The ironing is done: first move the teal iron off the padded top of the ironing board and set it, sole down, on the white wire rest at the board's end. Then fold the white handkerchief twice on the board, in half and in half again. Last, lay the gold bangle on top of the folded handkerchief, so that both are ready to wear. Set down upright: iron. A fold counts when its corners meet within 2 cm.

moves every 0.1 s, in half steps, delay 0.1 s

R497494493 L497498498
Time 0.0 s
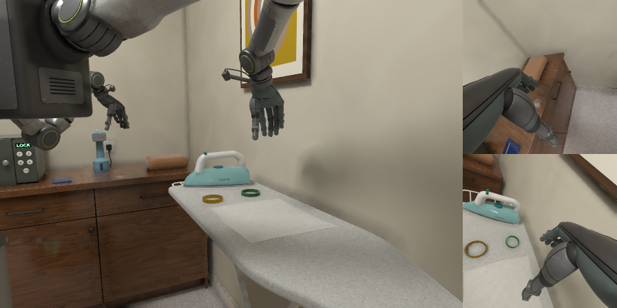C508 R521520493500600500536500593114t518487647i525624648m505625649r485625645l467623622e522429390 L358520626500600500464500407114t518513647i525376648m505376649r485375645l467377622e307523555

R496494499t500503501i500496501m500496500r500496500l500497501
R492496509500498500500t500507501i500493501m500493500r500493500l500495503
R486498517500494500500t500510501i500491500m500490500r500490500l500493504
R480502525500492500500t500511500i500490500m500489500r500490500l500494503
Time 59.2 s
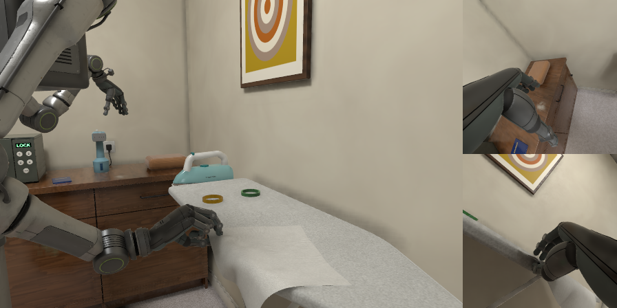C508 R485579435580550532547414519014t518539648i528572649m507568649r488548578l474547571e394519361 L358502626500600500464500407114t518513647i525376648m505376649r485375645l467377622e307505556

R495496497t500504500i500496500m500495500
Rt500504500i500496500m500495500
Rt500504500i500496500m500495500
Rt500505500i500495500m500494500
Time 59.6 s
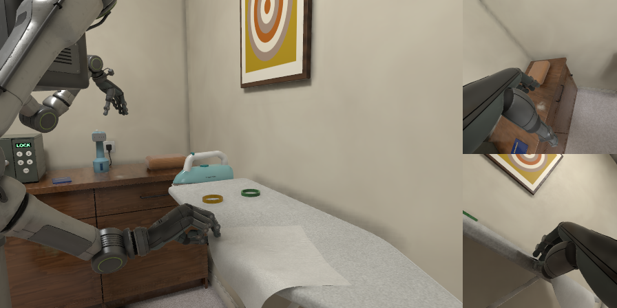C508 R484579434580550532547414519004t518543648i528567649m507563649r488548578l474547571e393518361 L358502626500600500464500407114t518513647i525376648m505376649r485375645l467377622e307505556

Rt500506500i500495500
Rt500508499i500495500m500498498
Rt499504499i500495500m500499498
Rt500507498i500498499m500495497
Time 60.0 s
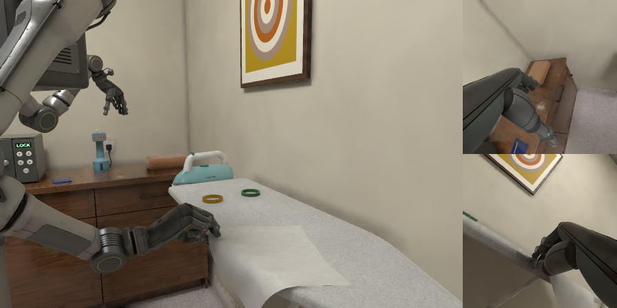C508 R484578434580550532546413519001t518544650i528562650m508562651r488548578l474547571e393518361 L358502626500600500464500407114t518513647i525376648m505376649r485375645l467377622e307505556

R501500498t500511497i499496498m500492498r500500499l501500499
Rt501517495i498494497m499491497r500500496l501500497
Rt501519493i498493497m499490495
Rr500500496l501500497
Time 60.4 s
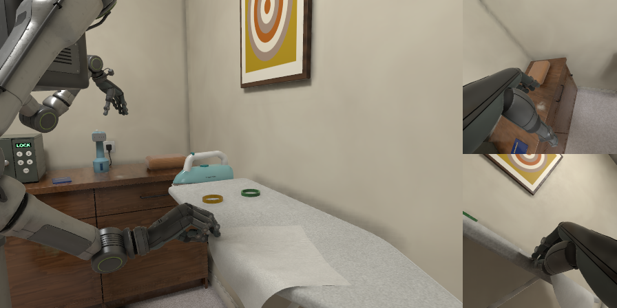C508 R484578434580550532546413519000t518545649i529561649m508562651r488548577l475547570e393518361 L358502626500600500464500407114t518513647i525376648m505376649r485375645l467377622e307505555

Rt501518494r500500497l501501497
Rr500500497l501501497
Rr500501497l500501497
Rr500501497l500500497
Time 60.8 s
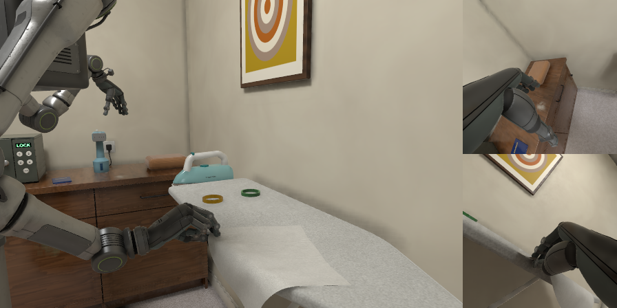C508 R484578434580550532546413519000t518546649i529562649m509562650r488548573l475547565e393518361 L358502626500600500464500407114t518513647i525376648m505376649r485375645l467377622e307505555

R501500498r500501497l500500497
R504490498499500509500r499501497l500501498
R511476498499500516500
R518460498498500528500r499501498l500501499
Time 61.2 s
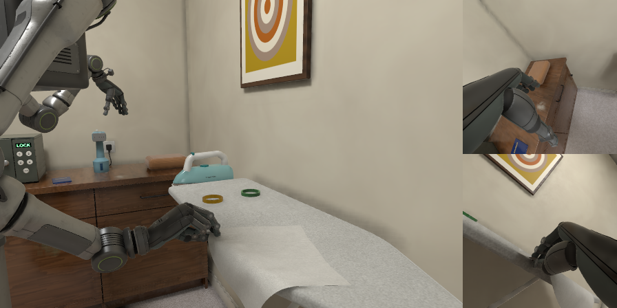C508 R484578434580551532547414519000t518546649i529562649m509562650r488549569l475548562e393518360 L358502626500600500464500407114t518513647i525376648m505376649r485375645l467377622e307505555

R524446500498500535500r500502498l500501499
R526444501498500535500m498490496
R528446502497500532500
R529452503498500530500
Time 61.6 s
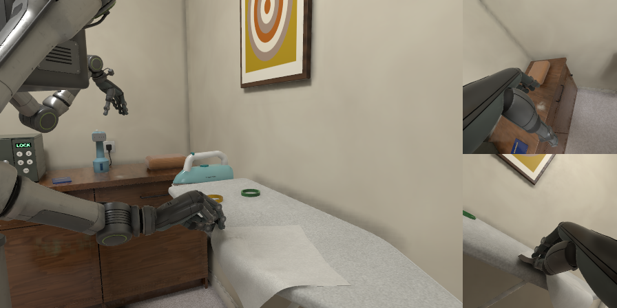C508 R488571434570565531562424520000t518547649i529561649m509562650r488551567l474549561e393512353 L358502626500600500464500407114t518513647i525376648m505376649r485375645l467377622e307505556

R532458503498498528500
R537464503498498528500
R539466503498500528500
R545468505500500529500
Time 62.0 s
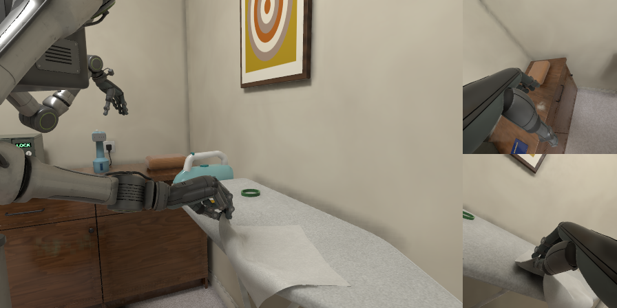C508 R493565435558576530573435521000t517547649i528561649m508561650r488551567l474550561e402508345 L358502626500600500464500407114t518513647i525376648m505376649r485375645l467377622e307505556

R553470505498500530500
R559472507496500534500
R564476506496500534500
R566480507495500535500
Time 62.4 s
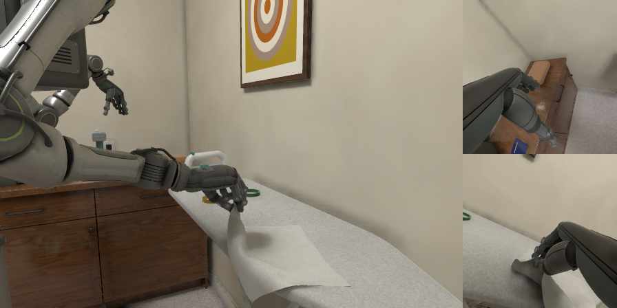C508 R501560436544585530583449522000t517547649i528561649m508561650r488551567l474549561e422503338 L358502626500600500464500407114t518513647i525376648m505376649r485375645l467377622e307505556

R567484505495500535500
R570490505495500535500
R573494504496500534500
R574500505497500537500
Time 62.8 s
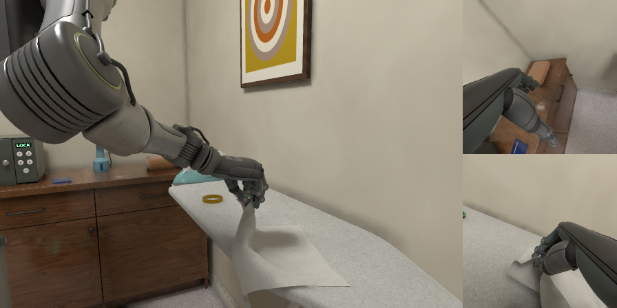C508 R511558437526593528592468523000t517547649i528561649m508561651r488551567l474550561e454490335 L358502626500600500464500407114t518513647i525376648m505376649r485375645l467377622e307505556

R579504506495500538500
R580512507495502543500
R581518505495502543500
R574522505495502543500
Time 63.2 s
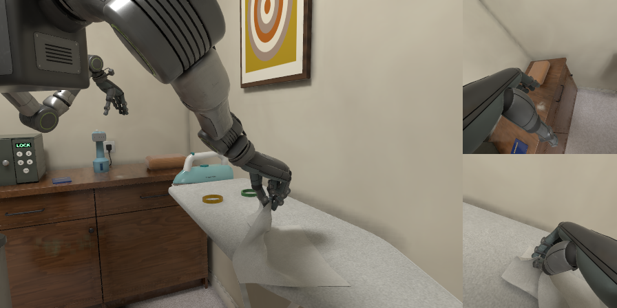C508 R523560438505597526596489524000t517547649i528561649m508561651r488551567l474550561e481473341 L358502626500600500464500407114t518513647i525376648m505376649r485375645l467377622e307505555

R564524506495500538500
R551526504497500537500
R542530502496500534500
R535534502498502535500
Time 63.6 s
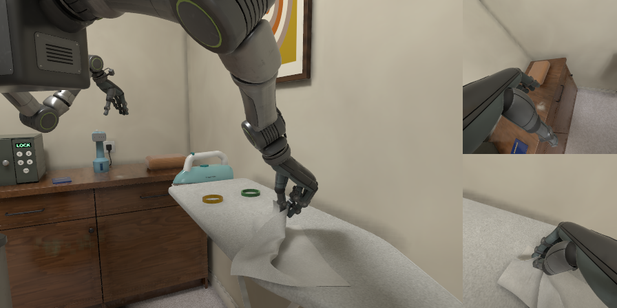C508 R534565439482596523596512524000t518547649i528561649m508561651r488551567l474550561e495465350 L358502626500600500464500407114t518513647i525376648m505376649r485375645l467377622e307505555

R530538502498502535500
R523538502497502532500
R516534501497500529500
R509524501500500522500
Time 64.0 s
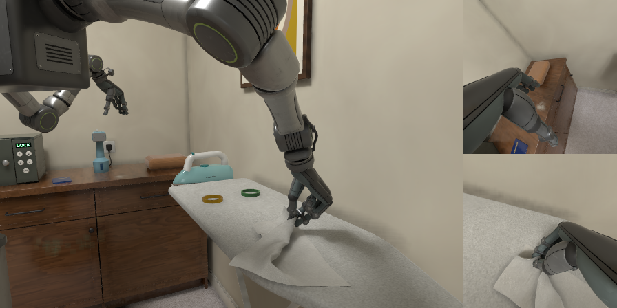C508 R539571439464591522592531523000t518547649i528561649m508561651r488551567l474550561e499470356 L358502626500600500464500407114t518513647i525376648m505376649r485375645l467377622e307505555

hold
hold
R496498499
hold
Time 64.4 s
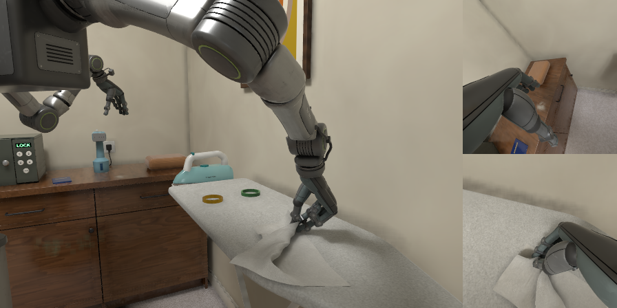C508 R540574439455587521589540523000t518547649i529561649m508561651r488551567l474550561e499474359 L358502626500600500464500407114t518513647i525376648m505376649r485375645l467377622e306505556

hold
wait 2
R496496499
hold
hold
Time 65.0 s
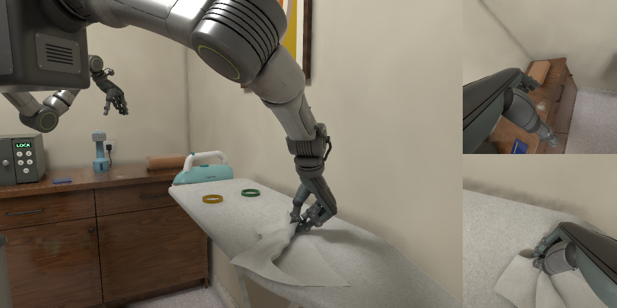C508 R540574440455587521589540523000t518547649i529561649m508561651r488551567l474550561e499474359 L358502626500600500464500407114t518513647i525376648m505376649r485375645l467377622e306505555

hold
hold
R501496498t502516495i498495498
R503494499t501506497i499502500m499499497r500499502l501499502
R506492499t500490499i500513500m500514499r500498508l501498507
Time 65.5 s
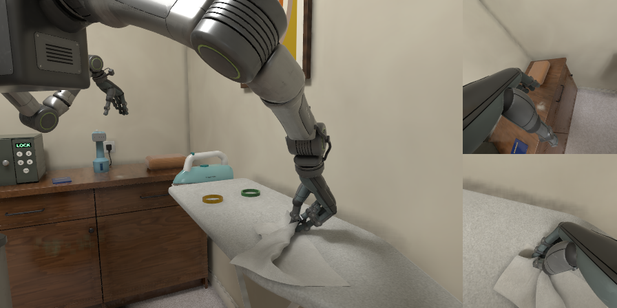C508 R540574439455587521589540523000t518547649i528561649m508562651r488551567l474549561e499474359 L358502626500600500464500407114t518513647i525376648m505376649r485375645l467377622e307505556

R507492500t500480500i500518501m500519499r500498507
R507492500t500478501i500521501m500518500l500499504
R507492500t500487500i500513500m500512500r500500502l500500502
R507492500r500500502l500500502
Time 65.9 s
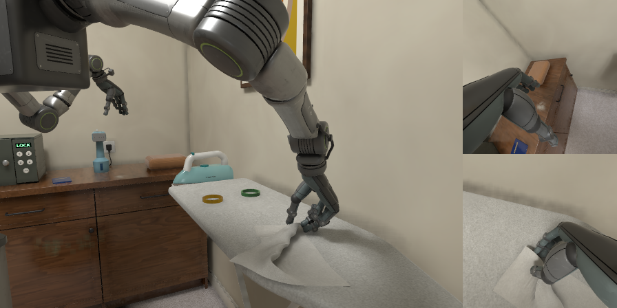C508 R541573440455587521589540523035t518528648i528582650m508581649r488549574l474547567e500473359 L358502626500600500464500407114t518513647i525376648m505376649r485375645l467377622e307505556

R507490500r500500502
R512476501r500500502l500500502
R517458500r500500502
R517440497499500497500
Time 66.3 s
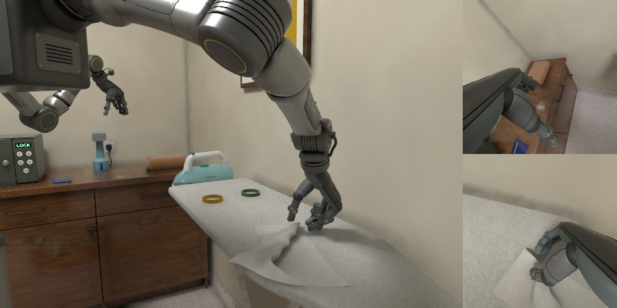C508 R543571440455587521589540523040t518526648i528585649m508585649r488549576l474547570e501472360 L358502626500600500464500407114t518513647i525376648m505376649r485375645l467377622e306505555

R510432490497502493500r500499502l501499501
R493446483495506487500
R473466479493508478500
R459482479494510474500
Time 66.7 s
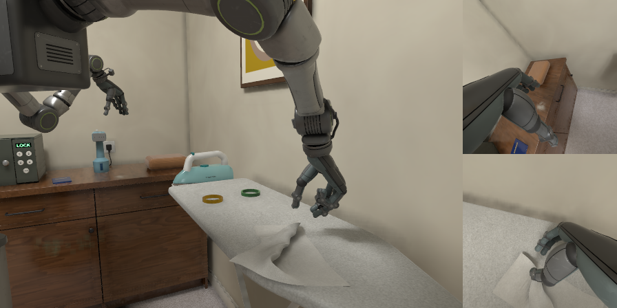C508 R545562438460589520591536520041t518526648i528585649m508585649r488548579l475546571e506459359 L358502626500600500464500407114t518513647i525376648m505376649r485375645l467377622e306505556

R450492478493510471500 L497498498
R445496477494510469500
R439500475493512468500
R433502471492514463500
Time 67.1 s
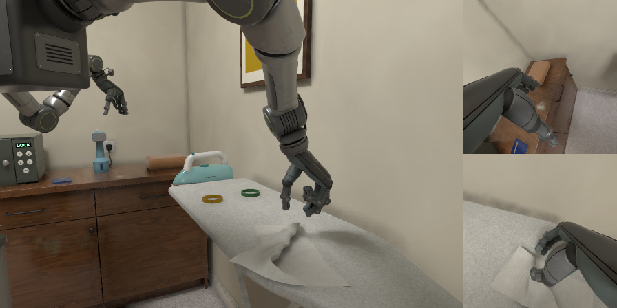C508 R538561434476595518597522514041t518526648i528585649m508585649r488548579l475546571e503455354 L358502626500600500464500407114t518513647i525376648m505376649r485375645l467377622e306505555

R425502468491514460500
R423502467491514457500
R425502468490514459500
R428504467491516460500
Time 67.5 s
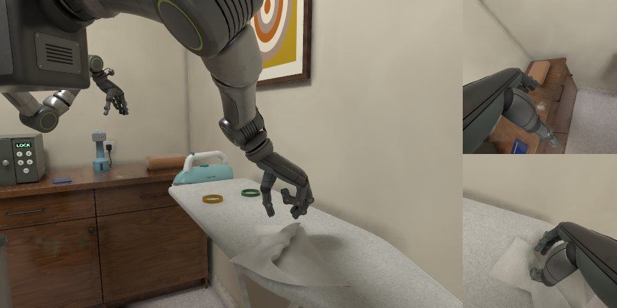C508 R527562429499599514600500506041t518526648i528585649m508585649r488548579l475546571e490467345 L358502626500600500464500407114t518513647i525376648m505376649r485375645l467377622e307505556

R430506468492516463500
R430508468491514464500
R431510469491514464500
R431510469491514464500
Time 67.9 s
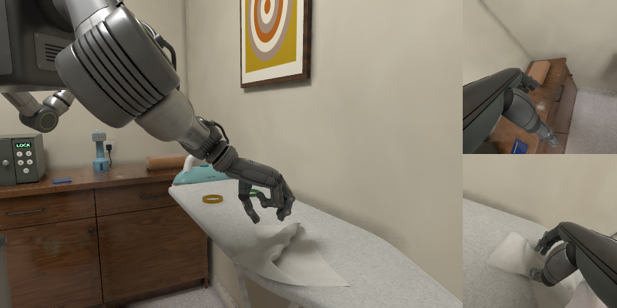C508 R517563424522597509598479498041t518526648i528585649m508585649r488548579l475546571e465488339 L358502626500600500464500407114t518513647i525376648m505376649r485375645l467377622e307505555

R431510469491514464500
R430510468489514463500
R430512468489514463500
R427514469487514462500
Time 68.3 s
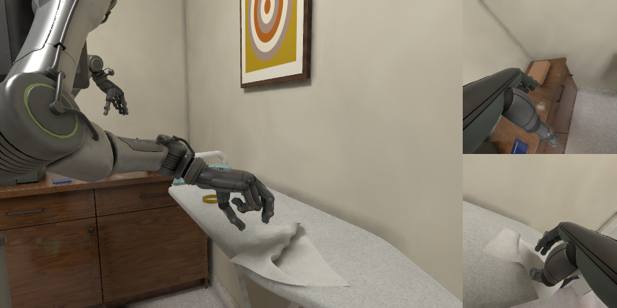C508 R508564419542591501591459491041t518526648i528585649m508585649r488548579l475546571e434504341 L358502626500600500464500407114t518513647i525376648m505376649r485375645l467377622e307505556

R423516467488516460500
R422518465487516459500
R425522468488516458500
R433528471488516458500
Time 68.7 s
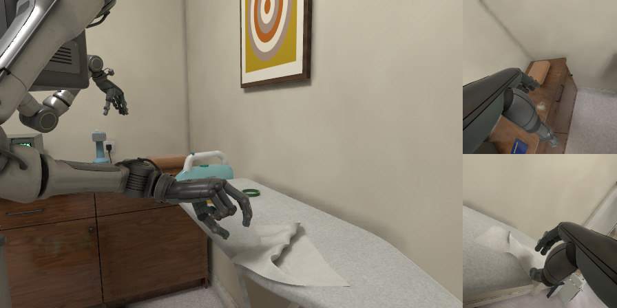C508 R497565413561579491578438487041t518526648i528585649m508585649r488548579l475546571e403512349 L358502626500600500464500407114t518513647i525376648m505376649r485375645l467377622e307505555

R447544475488512458500
R463564479490508459500
R481572485490504462500
R495570489493500468500
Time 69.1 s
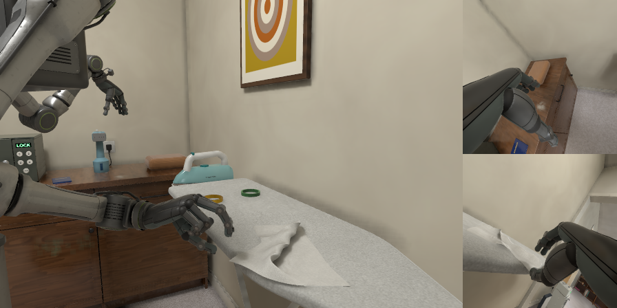C508 R489571408577561482559421487041t518526648i528585649m508585649r488548579l475546571e388516360 L358502626500600500464500407114t518513647i525376648m505376649r485375645l467377622e307505555

R503552495496500478500
R505530496
hold
hold
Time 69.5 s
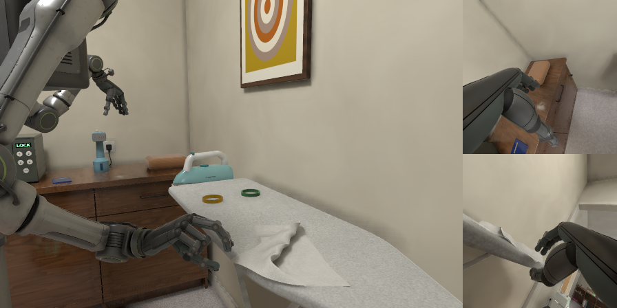C508 R490579407584550480549413489041t518526648i528585649m508585649r488548579l475546571e393522366 L358502626500600500464500407114t518513647i525376648m505376649r485375645l467377622e307505555

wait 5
R501500498
hold
hold
R499500497
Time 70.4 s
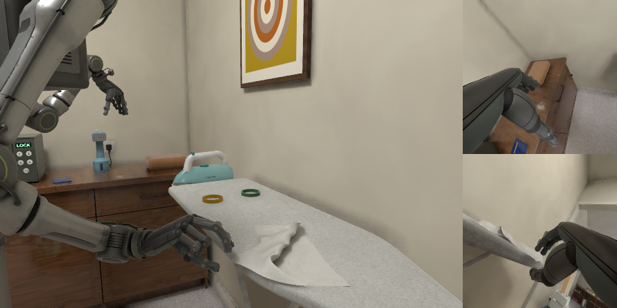C508 R490579407584550480549413489041t518526648i528585649m508585649r488548579l475546571e393523367 L358502626500600500464500407114t518513647i525376648m505376649r485375645l467377622e307505555

R499500497
hold
R502500497
R513500492
R525500488
R537500485
R543500484500498500500
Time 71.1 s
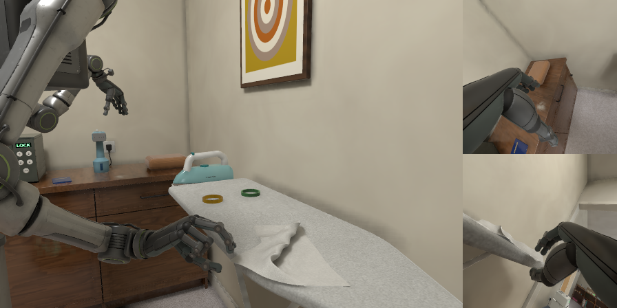C508 R492579406584550480549413489041t518526648i528585649m508585649r488548579l475546571e395523366 L358502626500600500464500407114t518513647i525376648m505376649r485375645l467377622e307505555

R543500484
R534500487
R521500490
hold
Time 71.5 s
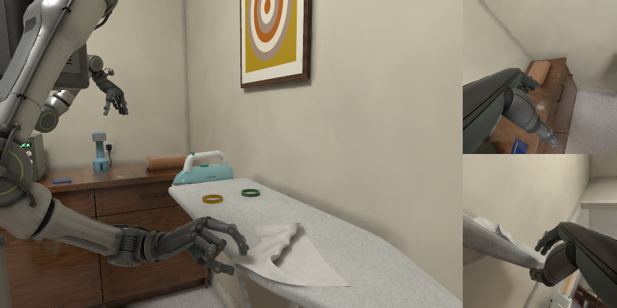C508 R499580404584550481549414489041t518526648i528585649m508585649r488548579l475546571e402523363 L358502626500600500464500407114t518513647i525376648m505376649r485375645l467377622e307505555

hold
hold
Rm500499500
R497498501t500503500i500496500m500496500
R496496499t500505500i500495500m500494500
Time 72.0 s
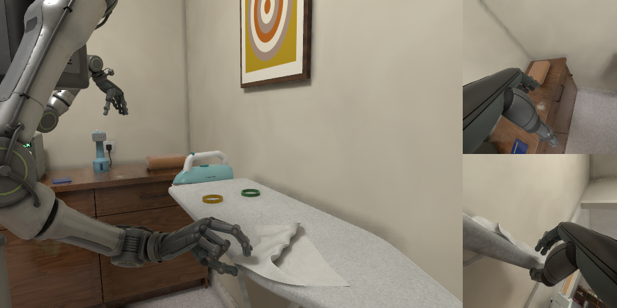C508 R500580403584550481549413489040t518526648i528585649m508584649r488548579l475546571e403523363 L358502626500600500464500407114t518513647i525376648m505376649r485375645l467377622e307505555

Ri500495500m500494500
R494496498t500504500i500495500m500494500
R494496501t500503500i500495500m500494500
R494494501t500503500i500495500m500494500
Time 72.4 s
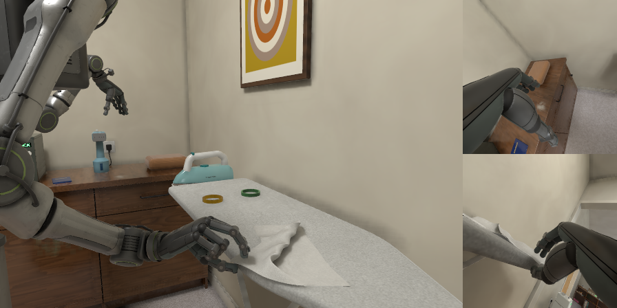C508 R499579404584550481549414489028t518532648i528578649m508577649r488548579l475546571e402522363 L358502626500600500464500407114t518513647i525376648m505376649r485375645l467377622e307505555

R496494499t500504500i500495500m500494500
Rt500504500i500495500m500494500
R497496498t500504500i500495500m500494500
R498496499t500504500i500495500m500494500
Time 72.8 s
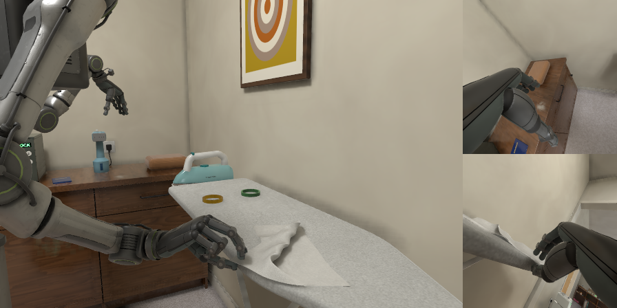C508 R499579404584550481549414489016t518536648i528572649m508569650r488548579l475546571e402522362 L358502626500600500464500407114t518513647i525376648m505376649r485375645l467377622e307505555

R500494500t500504500i500495500m500494499
Rt500504500i500494500m500495499
R503494499t500504500i500494500m500494500
Rt500504500i500494500m500495500
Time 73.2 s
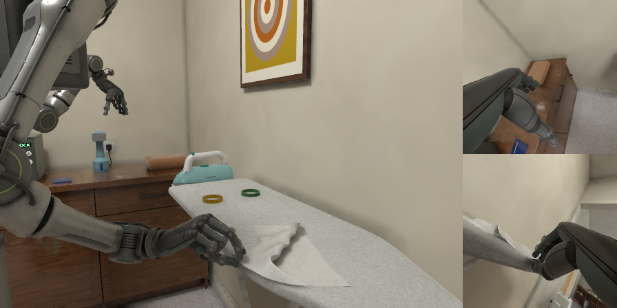C508 R499578404584550481549414489005t518541648i528565650m508562649r488548579l475546571e401522362 L358502626500600500464500407114t518513647i525376648m505376649r485375645l467377622e307505555

Rt500505500i500494499m500496500
R501498498t500505500i500494499
Rt500507500
Rt500504499i499497499
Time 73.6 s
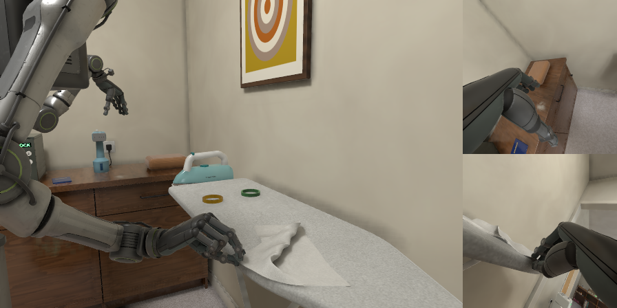C508 R499577404584550481549414489000t518542649i529560650m508560650r488548579l475546571e402522362 L358502626500600500464500407114t518513647i525376648m505376649r485375645l467377622e307505555

Rt500509498i498496499m499495498r500500499l500500499
Rt501514496i498494498m499493497r500500497l500500497
Rr500500496l501500497
Rt501515496l501501497
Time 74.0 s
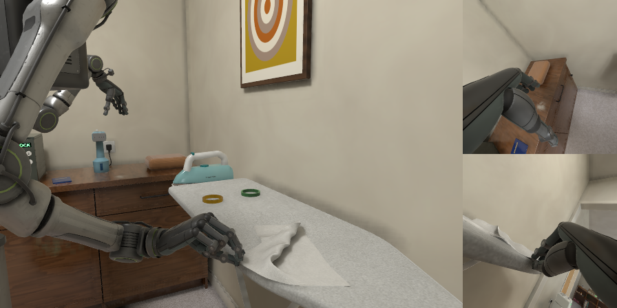C508 R499577404584550481549414489000t518542649i529559649m508559650r488548577l474546569e402522362 L358502626500600500464500407114t518513647i525376648m505376649r485375645l467377622e307505555

R502494497502500504500t501515495i498494498m499493496r500500497l501501497
R510482492508500513500t501517495i498493498m499492496r500500497l501501497
R521464488511500522500t501518494r500500497l500501497
R531444483515500527500t501519494i497492497m498491495r500501497l500501497
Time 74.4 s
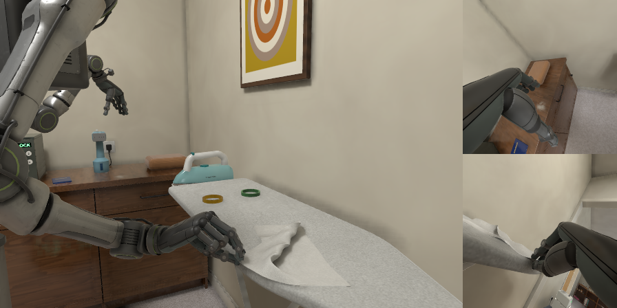C508 R500576404582554482553416487000t518542649i529559649m508559650r489548573l475547565e401521361 L358502626500600500464500407114t518513647i525376648m505376649r485375645l467377622e307505555

R541428480515500527500r500501497
R552418478515500527500r500501497l500501497
R556418475515500527500t502515496i498494498m500494497r499501497
R559422475515500527500t502512497i499496499m500496498
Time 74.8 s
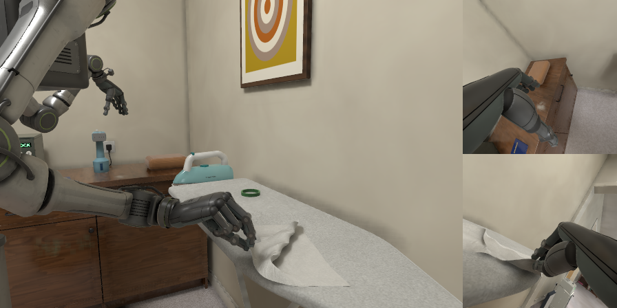C508 R506566400572568487565427480000t517542649i528558649m507558650r489549569l475549562e407513349 L358502626500600500464500407114t518513647i525376648m505376649r485375645l467377622e307505555

R562430477515500527500r499502499
R564440478513500526500r500501500l500500501
R565450479513500526500m500494497r500501501
R566460482513500526500m500495497
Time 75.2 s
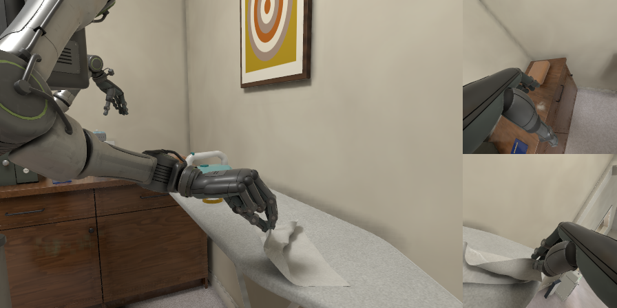C508 R516555397561579493576440474000t517543649i529559649m507559650r488550568l474549562e428499335 L358502626500600500464500407114t518513647i525376648m505376649r485375645l467377622e307505555

R566468482513500526500t502513496i498495498m500494497
R565474484513500526500t501511496m499495497r500500499
R563480486512500525500t501512496m499494497
R562484484512502525500t502514496i499494498m499493497r500501499l500500499
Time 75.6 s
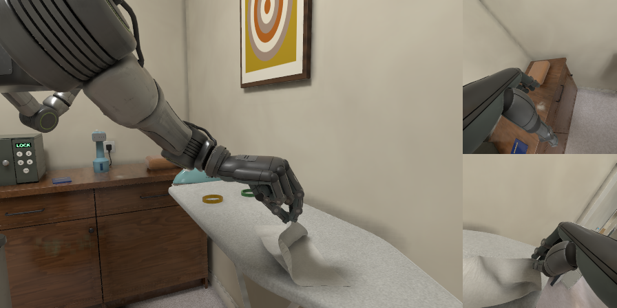C508 R527551395548588501584454471000t517543649i528559649m508559650r488550568l474549562e456478329 L358502626500600500464500407114t518513647i525376648m505376649r485375645l467377622e307505556

R560490483512502525500t502515496i498493498r500501499
R557494481512502525500t502516495m499492496
R554498479512500525500t502518494i497492497l501501499
R550502476511500522500m499491495r500500499
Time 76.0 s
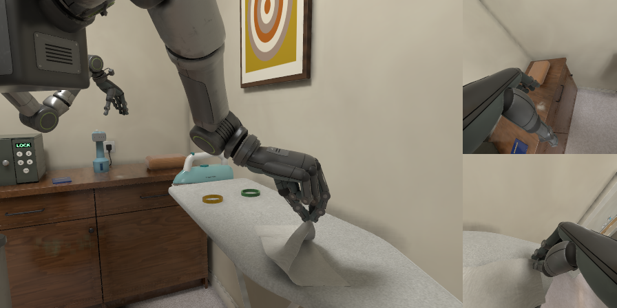C508 R537550392535593507589469467000t517543649i528558649m508559650r488551567l474549561e478456332 L358502626500600500464500407114t518513647i525376648m505376649r485375645l467377622e307505555

R547506471511500522500
R543512469511500522500
R538522466511500522500
R532534464511500522500
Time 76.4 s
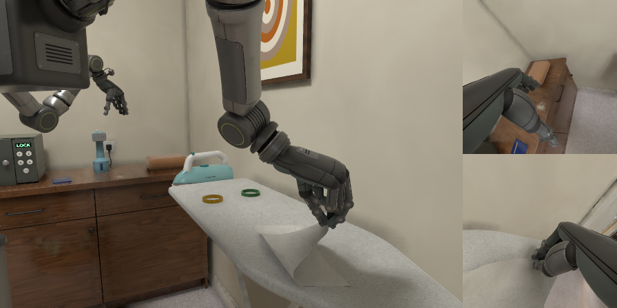C508 R544552388522597514593483466000t517544649i528558649m508559650r488551567l474550560e490440339 L358502626500600500464500407114t518513647i525376648m505376649r485375645l467377622e307505555

R523546463511500522500
R516558463511500522500
R511568464513500524500
R504574466513500524500
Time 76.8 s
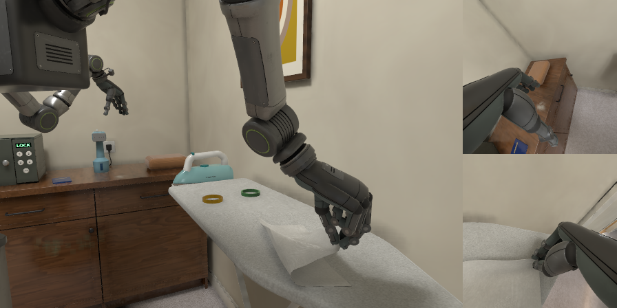C508 R548561383509598520594498465000t517544649i528558649m508559651r488551567l474550560e491439339 L358502626500600500464500407114t518513647i525376648m505376649r485375645l467377622e307505555

R500568471513500526500
R500556478513500526500
R499536487511500522500
R500516493
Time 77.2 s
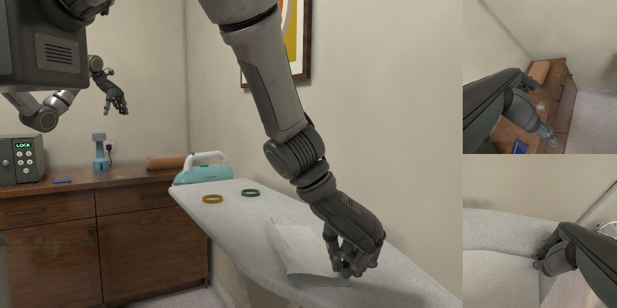C508 R548572379495596528593515466000t517545648i528558649m509560651r488551567l474550560e487449337 L358502625500600500464500407114t518513647i525376648m505376649r485375645l467377622e307505556

hold
Rt501513496i499494498m498492496
Rt501509498i499496499m499494497
R497498498r500500501l500499501
hold
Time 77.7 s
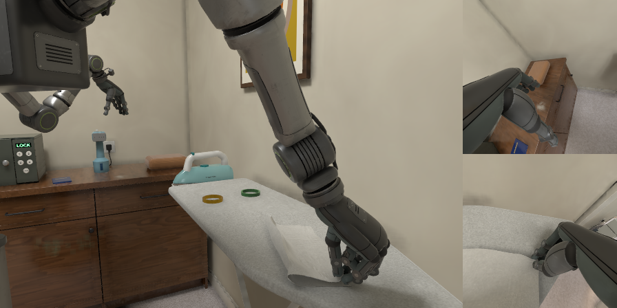C508 R548574378491595530592519466000t517544649i528558649m508560651r488551567l474550560e487451338 L358502626500600500464500407114t518513647i525376648m505376649r485375645l467377622e307505556

Rr500499502l501499502
hold
Ri500497499m499495497l500500501
R498496499t501502498i501506501m499503498r500499502l501499502
R502494497t501491499i501517502m499517500l500499504
